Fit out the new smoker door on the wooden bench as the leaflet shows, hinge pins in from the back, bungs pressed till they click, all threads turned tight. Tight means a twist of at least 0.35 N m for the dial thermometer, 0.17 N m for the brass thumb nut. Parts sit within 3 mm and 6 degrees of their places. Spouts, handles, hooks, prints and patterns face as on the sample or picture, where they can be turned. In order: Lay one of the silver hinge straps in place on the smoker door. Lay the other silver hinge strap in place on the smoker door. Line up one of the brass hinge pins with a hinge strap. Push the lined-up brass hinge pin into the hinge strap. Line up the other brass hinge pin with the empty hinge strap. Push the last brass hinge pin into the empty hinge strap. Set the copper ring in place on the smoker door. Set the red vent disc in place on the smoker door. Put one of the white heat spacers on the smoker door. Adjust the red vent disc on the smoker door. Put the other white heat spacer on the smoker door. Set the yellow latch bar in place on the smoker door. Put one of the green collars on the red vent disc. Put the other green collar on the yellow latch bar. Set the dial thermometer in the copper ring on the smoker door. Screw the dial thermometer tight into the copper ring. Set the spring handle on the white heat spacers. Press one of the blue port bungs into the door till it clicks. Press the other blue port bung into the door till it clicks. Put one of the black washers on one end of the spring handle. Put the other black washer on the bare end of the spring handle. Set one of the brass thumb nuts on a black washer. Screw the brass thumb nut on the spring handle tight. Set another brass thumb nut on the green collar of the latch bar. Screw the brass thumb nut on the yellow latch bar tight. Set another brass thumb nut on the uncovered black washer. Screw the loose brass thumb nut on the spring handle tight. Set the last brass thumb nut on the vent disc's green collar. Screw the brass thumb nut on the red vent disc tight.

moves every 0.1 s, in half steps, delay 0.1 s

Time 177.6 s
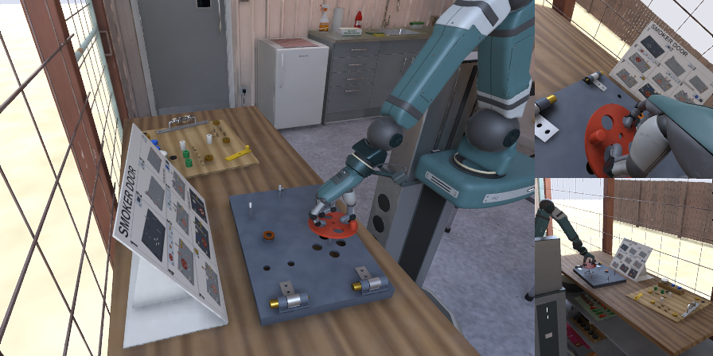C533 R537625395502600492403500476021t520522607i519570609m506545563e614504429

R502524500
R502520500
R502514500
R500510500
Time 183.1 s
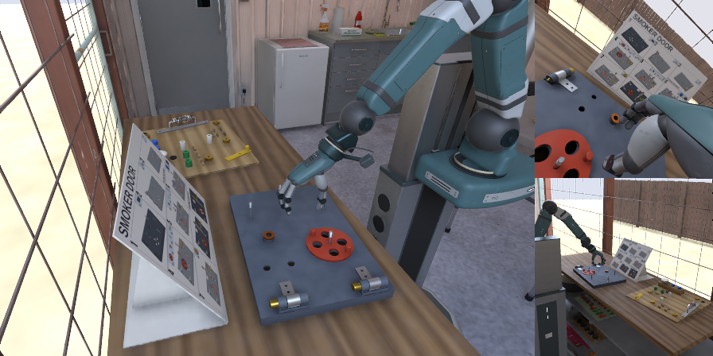C533 R516619407501600496401500484051t515515625i524581625m506581625e607507431

R409500558506508502500t500509500i500488500m500488500
R409502558506508502500t500502500i500498500m500498500
R411502556504508502500t501514497i499494499m500493498
R417502553502508502500t500501500i500498500m500498500
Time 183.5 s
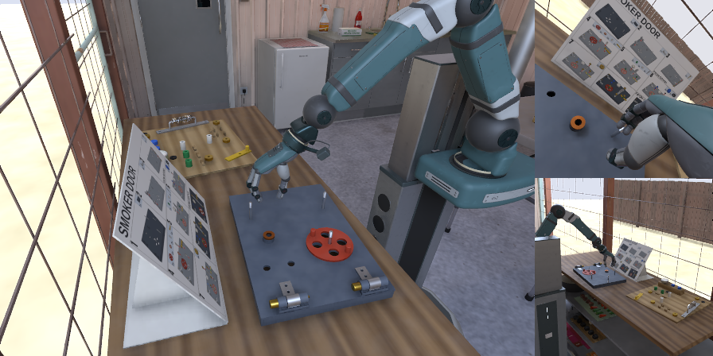C533 R496619419501600499401500490033t516524624i524573625m506571625e594513434

R425502547502508502500t501512497i499491498m500492498
R445502533t499497501i500498500m500500501
R470502521t500508498i500496499m500496499
R488500512500502502500t499495501i501502501m500502501
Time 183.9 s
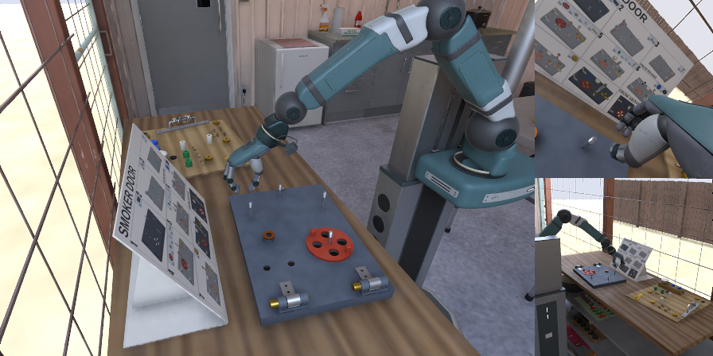C533 R484620426500600500400500494022t516530623i523567625m506567625e587519436

hold
R500500500500500500500
R500500500t500497501
Rm500501500
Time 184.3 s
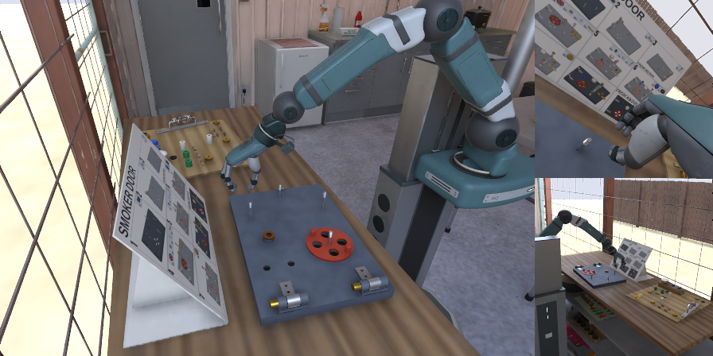C533 R483619427500600500400500494028t515525624i524568625m506568625e586520436

hold
B496500500
B488500500
B479500500
B470500500
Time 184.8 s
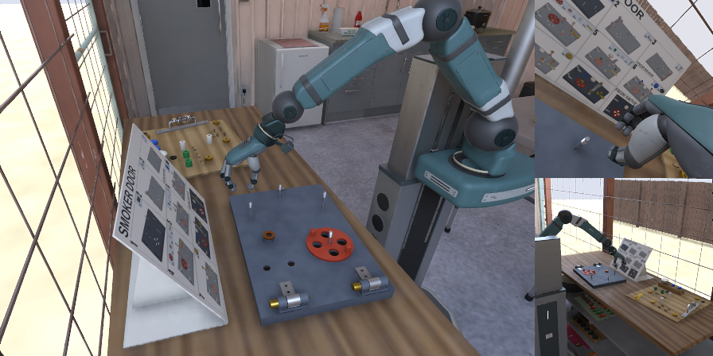C533 R482619430500600500400500494028t515525624i524568625m506569625e585520441

B463500499
B456500499
B450500499
B444500499
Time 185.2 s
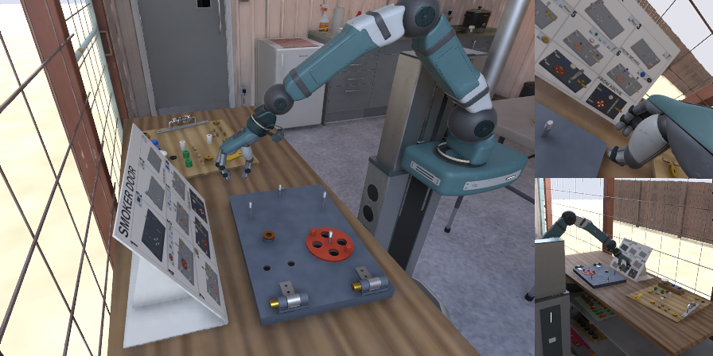C533 R477619444500600500400500494028t515525624i524568625m506569625e580520453

B439500499
B436500499
B433500499
B432500499
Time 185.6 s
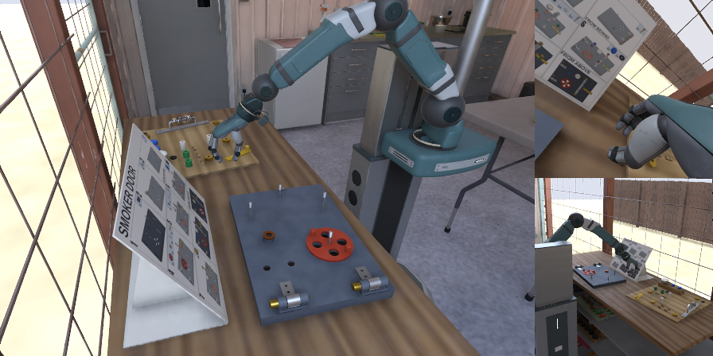C533 R469619469500600500400500495028t515525624i524568625m506569625e572520478

B431500499
B431500499
B433500499
B437500499
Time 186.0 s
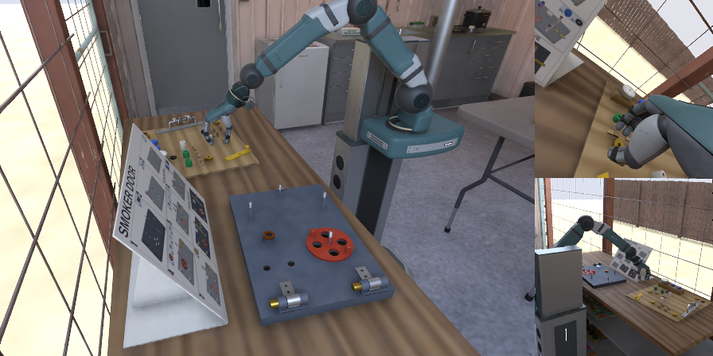C533 R459619499500600500400500495028t515525624i524568625m506569625e562520507

B441500499
B445500499
B450500499
B457500499
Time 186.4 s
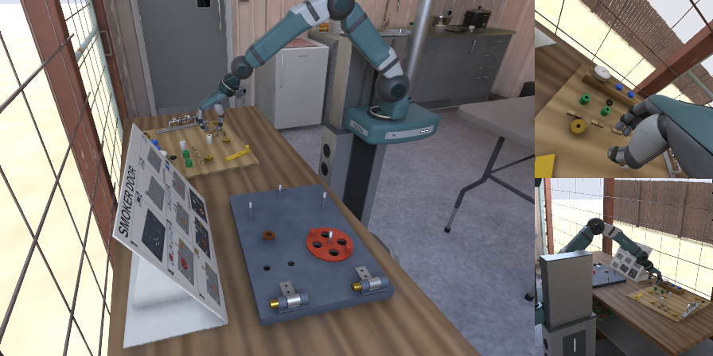C533 R449619527500600500400500495028t515525624i524568625m506569625e551520538

B465500500
B472500500
B480500500
B489500500
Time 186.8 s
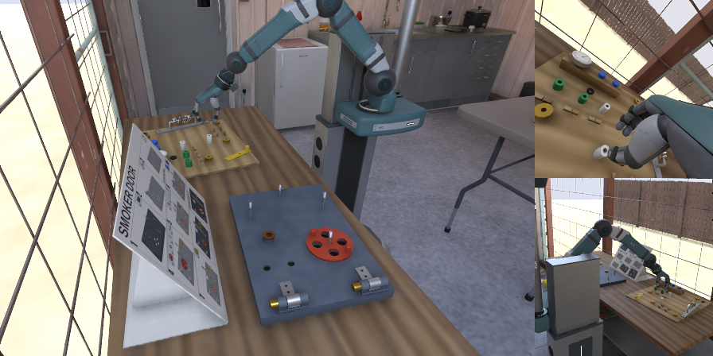C533 R444619541500600500400500495028t515525624i524568625m506569625e547520550

hold
hold
hold
hold
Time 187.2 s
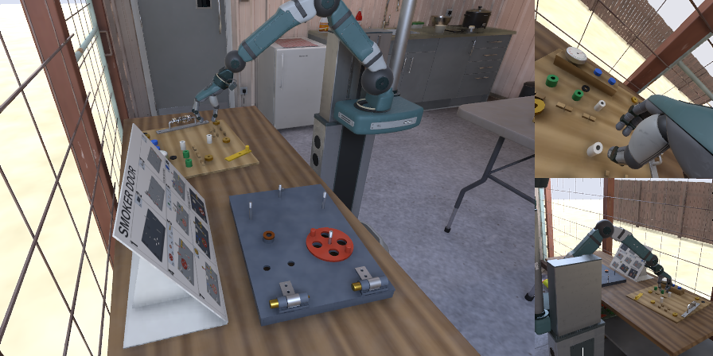C533 R444619542500600500400500495028t515525624i524568625m506569625e547520551

R500512500
R502528496
R504550494
R504562494500498500500
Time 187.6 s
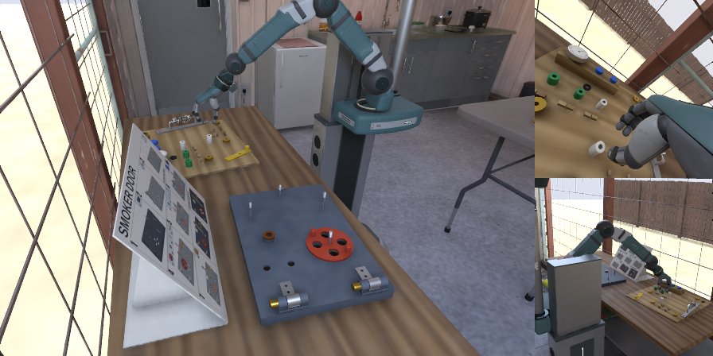C533 R444624542500600500400500495028t515525624i524568625m506569625e545522551

R502560496
R500548498
R500532498
R502520500
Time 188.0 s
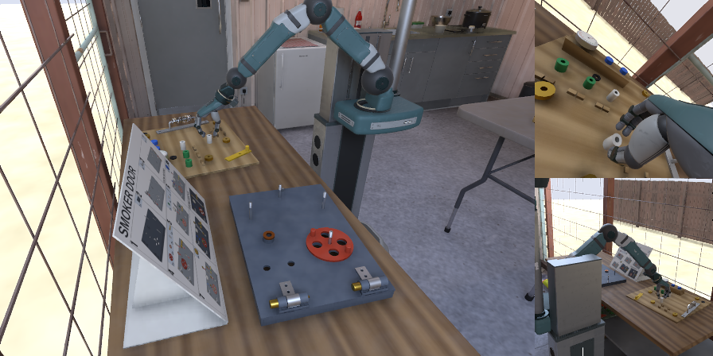C533 R444635541500600500400500495028t515525624i524568625m506569625e541526550

R500508500
R500502500
hold
Rt500505500i500495500m500495500
hold
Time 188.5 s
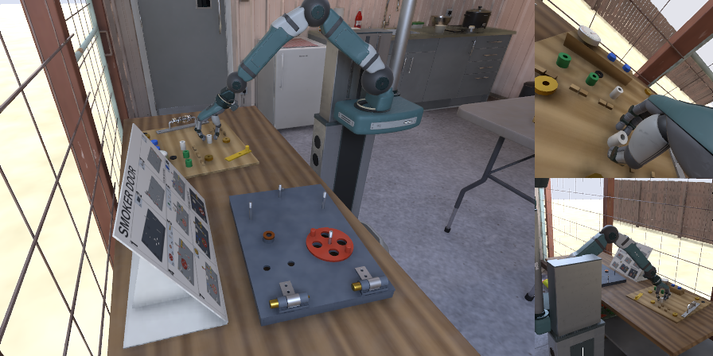C533 R445638541500600500400500495028t515525624i524568625m506569625e539527550

Rt500505500i500495500m500495500
Rt500505500i500495500m500495500
Rt500504500i500495500m500495500
Rt500504500i500495500m500495500
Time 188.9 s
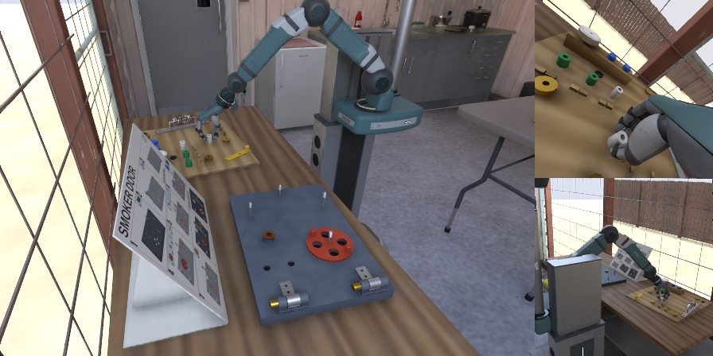C533 R445638541500600500400500495016t515531625i524561625m506562625e539527550

Rt500502499i500499499m500499499
Rt500507498i499499499m500498499
Rt501511497i499497499m500497498
Rt501511497i499496499m500495498
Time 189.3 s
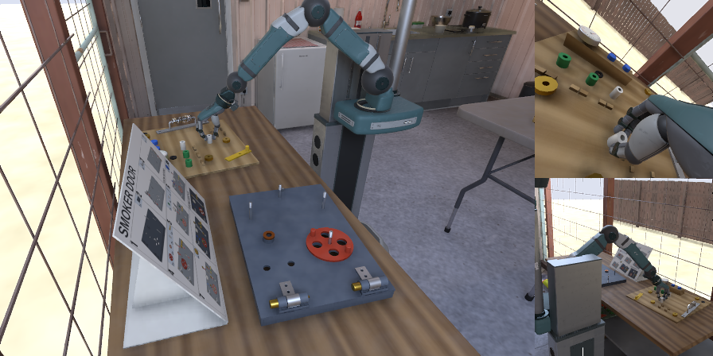C533 R445638541500600500400500495014t515531625i524560625m506561625e539527550

Rt501511497i499495499
Ri499494498m499494498
hold
hold
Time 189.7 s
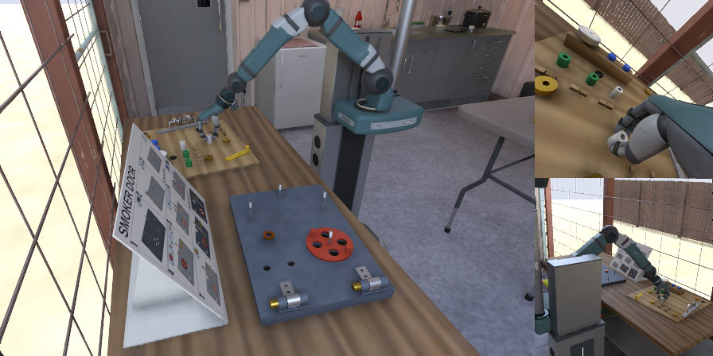C533 R445638541500600500400500495013t515533624i524560625m507561625e539527550

R500490500
R502476500
R504454496
R508432490500498500500
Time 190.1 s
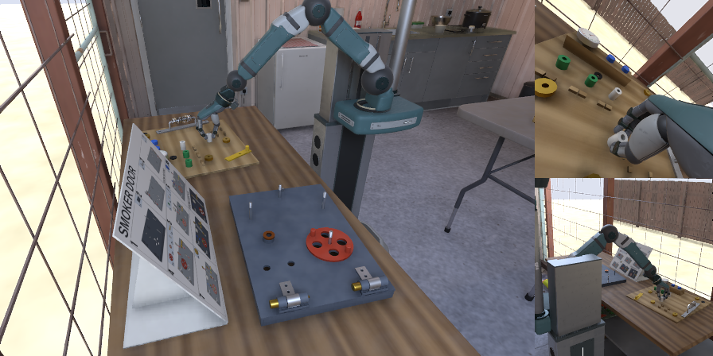C533 R445635541500600500400500495012t515533624i524559625m506561625e541526550

R520420476500496500500
R533420463500492500500
R547444445500488500500
R559472429500486498500
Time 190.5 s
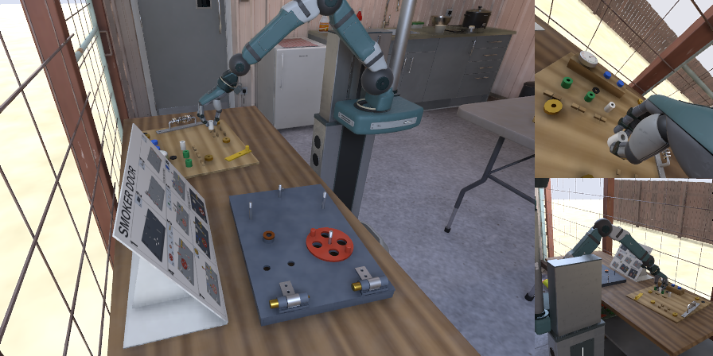C533 R450617535499600500401499490012t515533624i524559625m506561625e553515548

R565490419500484498500
R567498417500482500500
R567500417500482500500
R567500417500482498500
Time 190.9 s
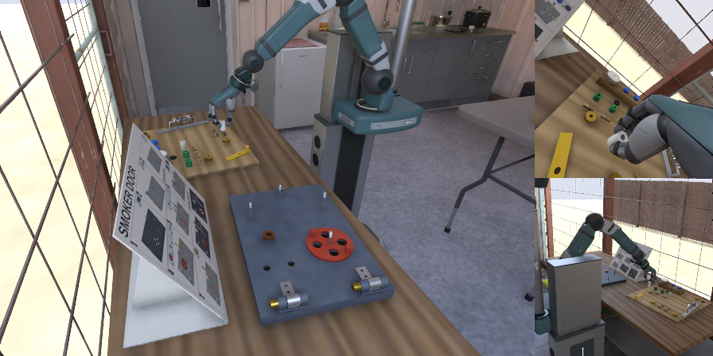C533 R463615520499600500402499479012t515533624i524559625m506561625e560511544

R569500415500480498500
R569500415500480500500
R569500415500480500500
R569500415500480498500
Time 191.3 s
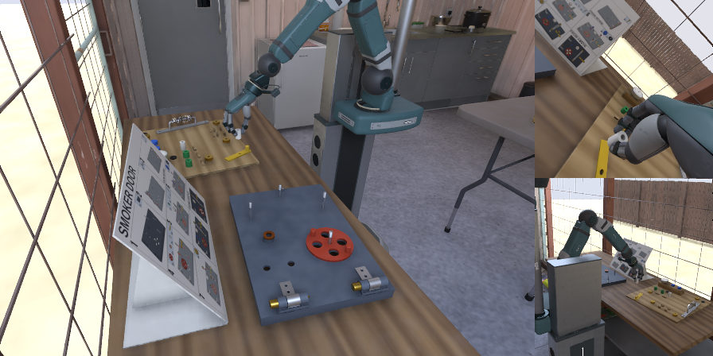C533 R479615501499600500407500463012t515533624i524559625m506561625e569507539

R569500415500478498500
R569500415500478500500
R569498415498478500500
R569500415498478500500
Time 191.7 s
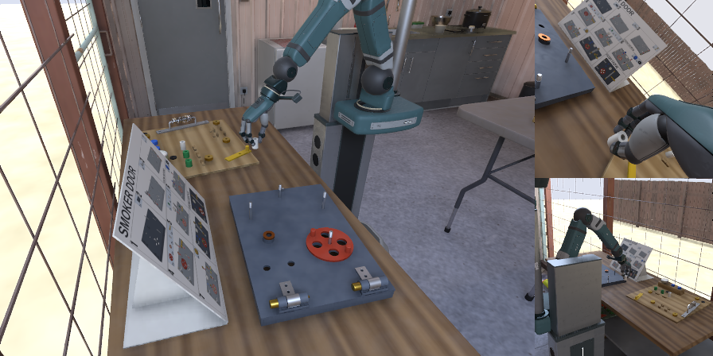C533 R494615483500600500415500448012t515533624i524559625m506561625e575505535

R569500415500476500500
R571500415500476498500
R571500415500478498500
R571500415498478500500
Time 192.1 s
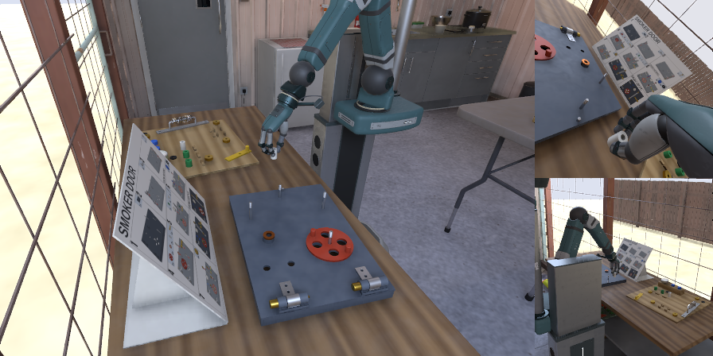C533 R507615468500600501424500435012t515533624i524559625m506561625e578505532

R571500415498478500500
R571500415500478500500
R571502417500478500500
R569502419500478500500
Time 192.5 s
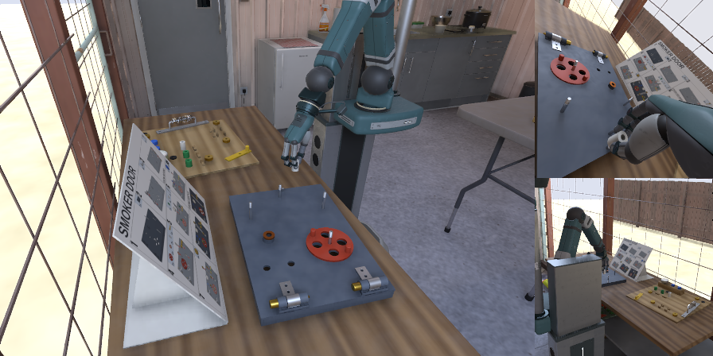C533 R522616450500600500437500423012t515533624i524559625m506561625e581506526

R567502423500480500500
R559500431498484500500
R543502451498488500500
R529502470
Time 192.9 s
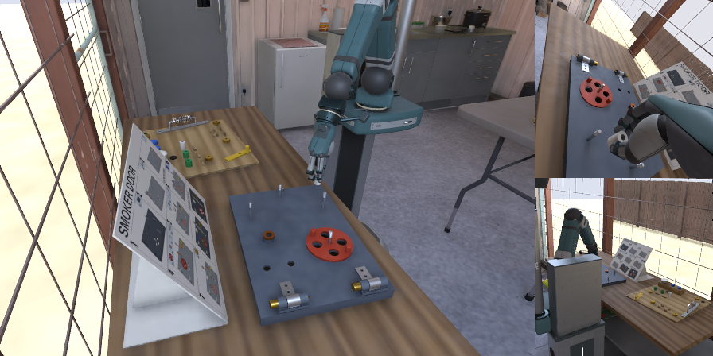C533 R536616434500600500449500414012t515533624i524559625m506561625e583508519

R514500486500498498500
hold
hold
R502500500
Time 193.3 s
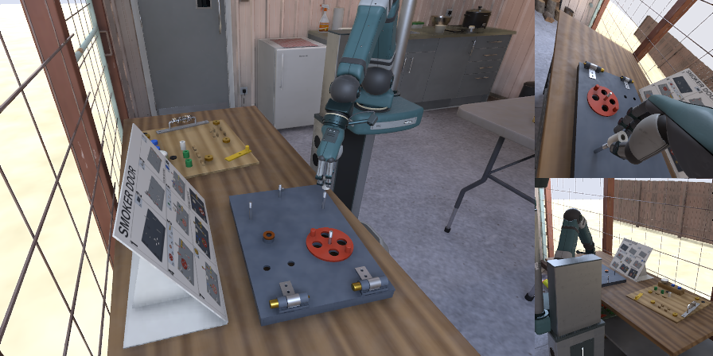C533 R539616430500600500451500413012t515533624i524559625m506561625e583509517

hold
R502510500
R502520502
R502520502
R500514500t500510497i499496499
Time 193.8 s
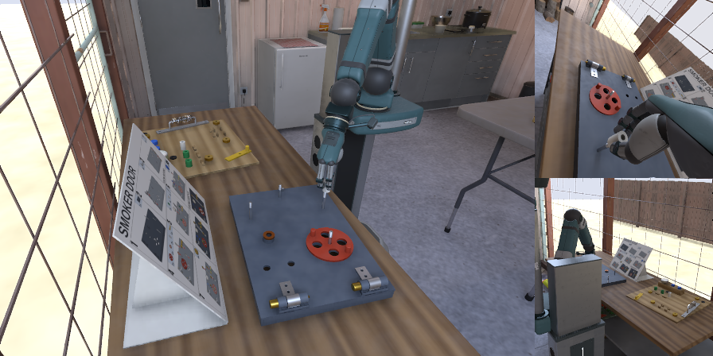C533 R540619430501600500452501413012t515533624i524559625m506561625e583510516

R500508500
hold
hold
R500500502
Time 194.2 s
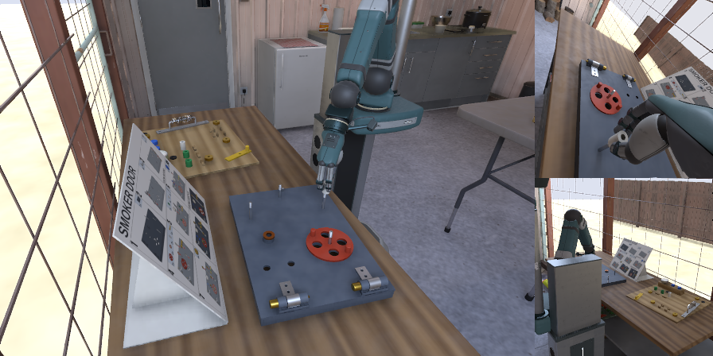C533 R540620430500600500452500413012t515533624i524559625m506561625e582510516

R500498502
R500498502
hold
R500502502
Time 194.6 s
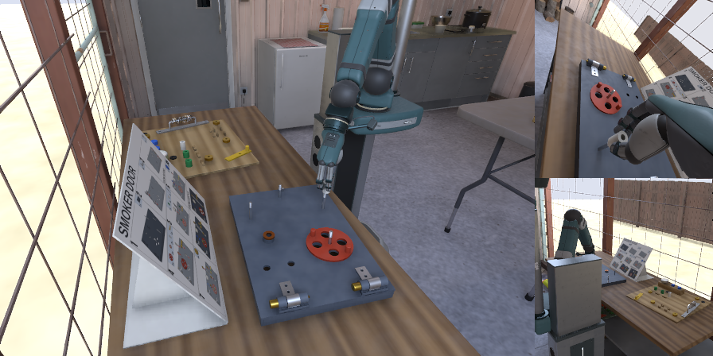C533 R540620430500600500451500413012t515533624i524560625m506561625e583510516

R500506500
R500506500
hold
hold
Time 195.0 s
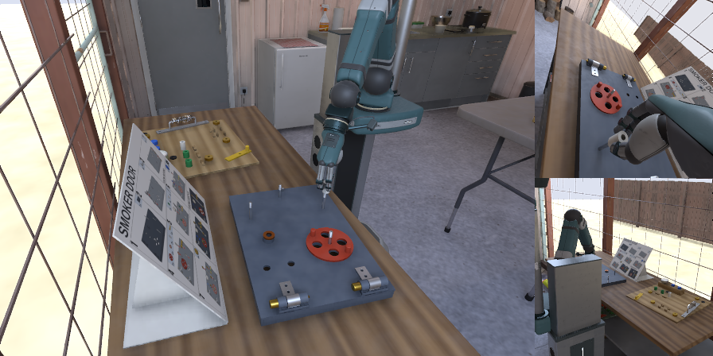C533 R540620430500600500451500413012t515533624i524559625m506561625e582510516

R500502500
R498498498
R498498498
hold
R500502500
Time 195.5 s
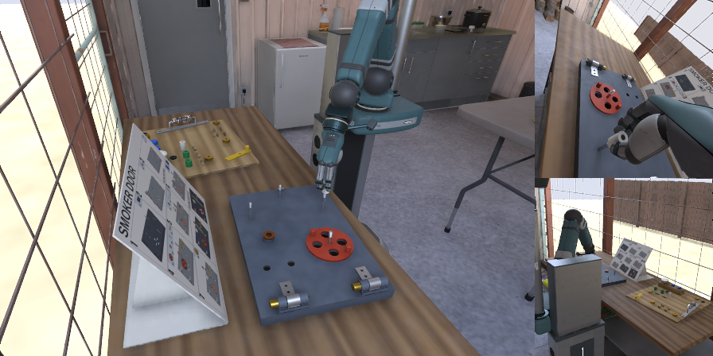C533 R539620430500600500451500413012t515533624i524559625m506561625e582510516

R500506500
R500506500
hold
hold
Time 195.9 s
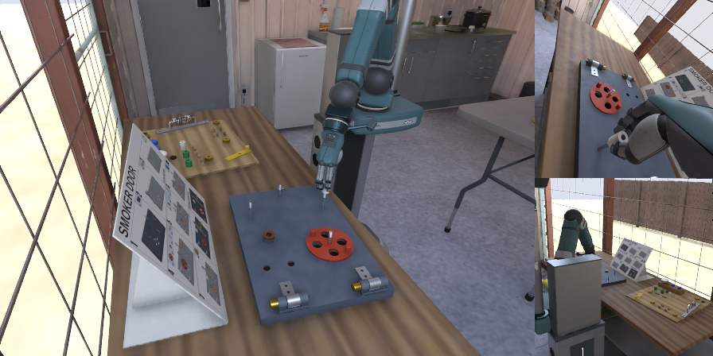C533 R539620430500600500451500413012t515533624i524559625m506561625e582510516

R500502500
R500498498
R500498498
hold
R500502500
R500506500
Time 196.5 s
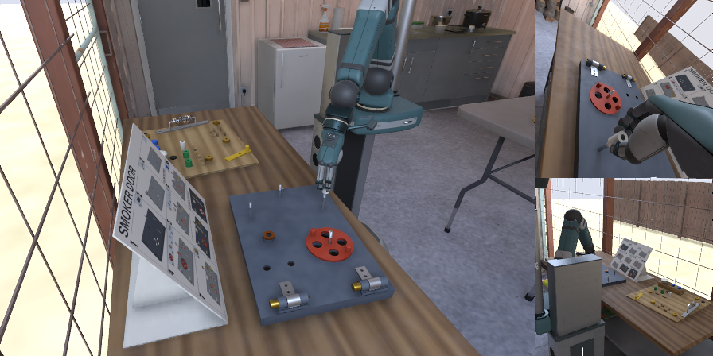C533 R539620430500600500451500413012t514533624i524559625m506561625e582510516

R500506500
hold
hold
R500500502
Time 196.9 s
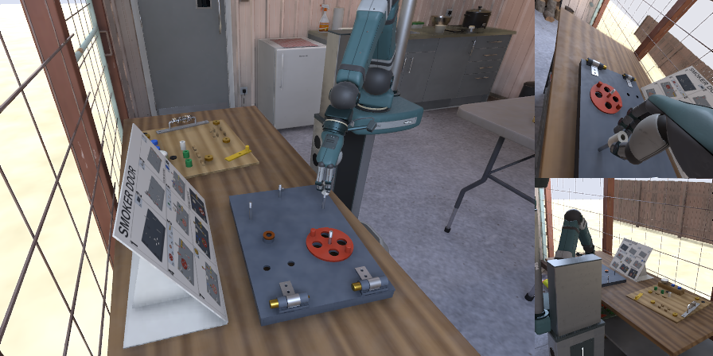C533 R539621430500600500451500413012t514533624i524559625m506561625e582510515

hold
hold
R500510500
R500522500
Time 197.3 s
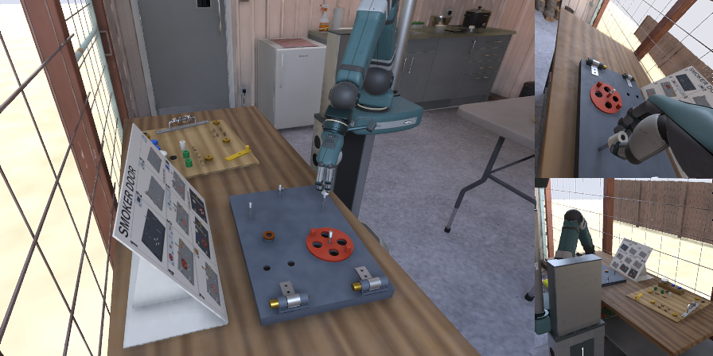C533 R539621430500600500451500413012t514533624i524559625m506561625e582510515

R502532500
R502536500
R502540500
R502536502
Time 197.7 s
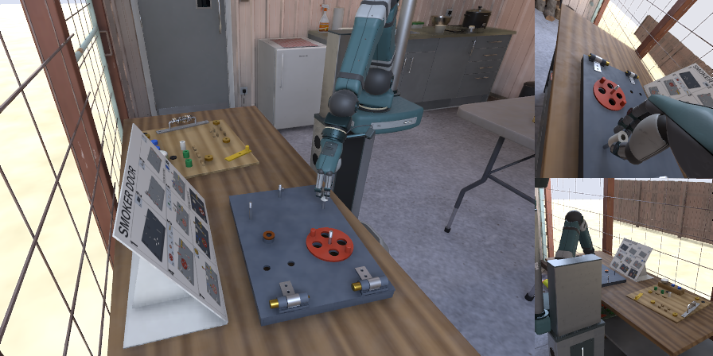C533 R539627430500600500451500413012t514533624i524559625m506561625e580513512

R502528502i499495498m500494497
R502518502t501507498i499496499m500495498
Rt500502500i500499500m500498500
R502502500t500499500i500501500m500501500
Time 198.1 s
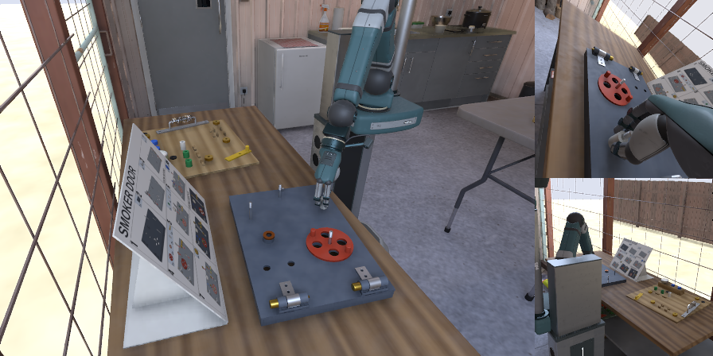C533 R539633430500600500451500413013t514533624i524560625m506561625e579515509

Rt500497500i500503500m500503500
Rt500495500i500505500m500505500
Rt501493500i500508500m500506500
Rt501496500i500506500
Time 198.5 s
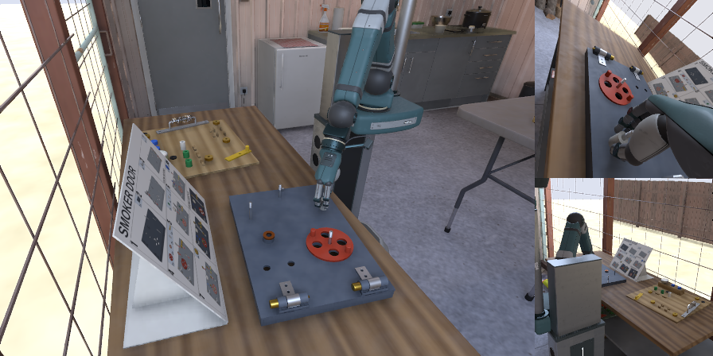C533 R540633430500600500452500413019t514530624i524563626m506565626e579515509

Rt501498500i500503500m501501500
hold
hold
Rm500500499
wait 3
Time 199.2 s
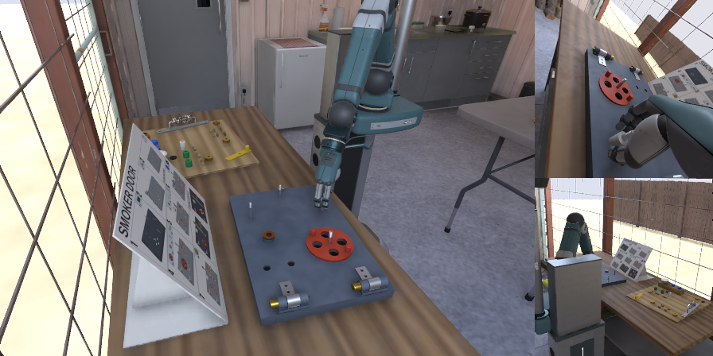C533 R540633430500600500452500413028t515526624i524568626m507568625e579515509

R500486500
R500470500t500501500i500499500
R498450496t501505499i500497499m500499500
R492442486t500502500i500497500m500497500
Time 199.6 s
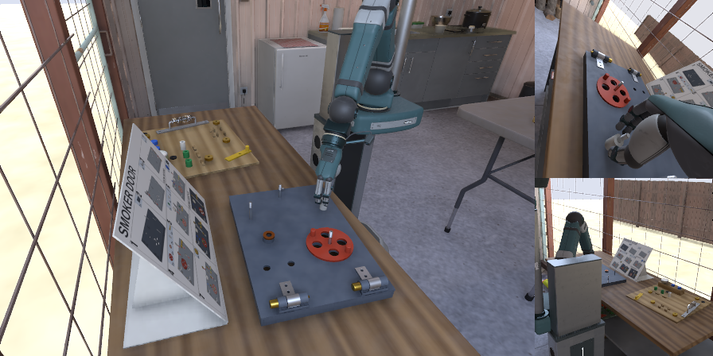C533 R540627430500600500452500413026t515527624i524567625m507568625e580513512

R477462460t500503500i500498500m500499500
R463488431t500506498i499497499m500497499
R457502417500498500500t500501500i500499500m500499500
R457502419t500498500i500501500
